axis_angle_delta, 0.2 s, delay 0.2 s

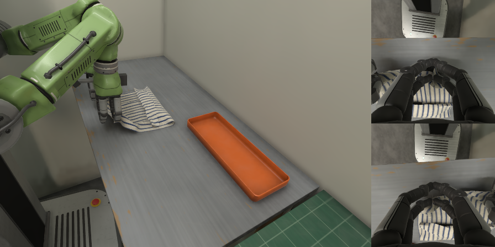R 268 -14 46, -9 -1 -100, -10 100 0, 0, tips 18 -4 147, 18 5 147, -18 6 144, -18 -9 144. L 250 122 47, -9 -1 -100, -10 100 0, 0, tips 18 5 147, 18 -4 148, -18 -7 144, -18 8 144. Base. Camera 256 -575 448, 34 71 -61, 92 -37 7

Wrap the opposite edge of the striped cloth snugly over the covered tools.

right position: 6.6 0.4 3.8; rotation: -0.20 -0.95 0.26 0.1; thumb: 0.0 3.0 -2.0; index: 0.0 -4.4 -3.4; middle: 0.0 -3.5 -2.4; ring: 0.0 3.5 -2.3
left position: 5.8 0.8 4.1; rotation: 0.19 0.01 -0.98 0.4; thumb: 0.0 -3.0 -2.1; index: 0.0 4.3 -3.4; middle: 0.0 3.5 -2.4; ring: 0.0 -3.5 -2.4
base: 0.0 0.0 0.0
